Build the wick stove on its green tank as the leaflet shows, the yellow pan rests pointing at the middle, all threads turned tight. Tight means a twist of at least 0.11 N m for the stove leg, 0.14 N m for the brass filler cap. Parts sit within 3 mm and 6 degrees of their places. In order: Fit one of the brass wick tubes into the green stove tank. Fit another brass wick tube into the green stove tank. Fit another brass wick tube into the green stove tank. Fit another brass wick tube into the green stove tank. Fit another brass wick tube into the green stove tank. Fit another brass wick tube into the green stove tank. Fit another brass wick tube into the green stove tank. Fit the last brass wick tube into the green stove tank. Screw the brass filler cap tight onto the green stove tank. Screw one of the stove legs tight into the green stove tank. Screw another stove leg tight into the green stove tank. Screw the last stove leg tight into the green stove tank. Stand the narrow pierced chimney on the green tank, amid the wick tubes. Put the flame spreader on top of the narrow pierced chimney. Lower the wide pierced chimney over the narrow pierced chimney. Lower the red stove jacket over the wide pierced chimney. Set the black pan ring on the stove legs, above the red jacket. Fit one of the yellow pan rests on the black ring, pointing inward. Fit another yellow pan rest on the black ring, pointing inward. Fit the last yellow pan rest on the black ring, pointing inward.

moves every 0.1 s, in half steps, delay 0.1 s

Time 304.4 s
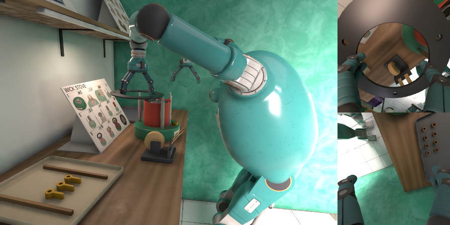C514 R525531583500600500409500542126t500414639i512585640m488584640e594475614 L469535485500600499585501552116t500565646i512433646m488432647e485474415

L555480596500532500500
L553486595500530500500
L551496591500530500500i500487495
L542510576500524500500t500517494
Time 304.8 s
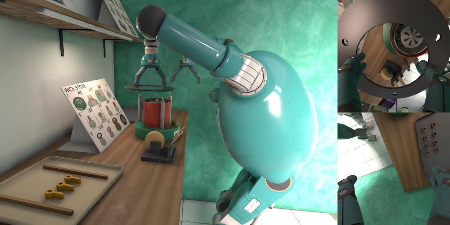C514 R525531583500600500409500542126t500414639i512585640m488584640e594475614 L480531503499600499594501533116t500565646i512432647m488432647e485471430

L531522557501518498500
L517528531501510498500e500508533
L506528512
L502516501
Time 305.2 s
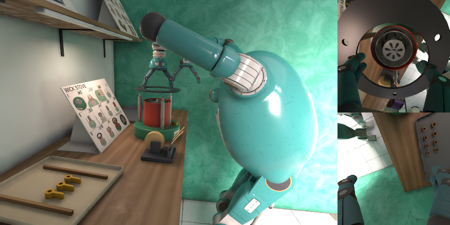C514 R525531583500600500409500542126t500414639i512585640m488584640e594475614 L487536516500600499598500519116t500565646i512432647m488432647e485473443

L500506500
Lm500488495
Lt500518493
Li500487494
L500502500501500498500
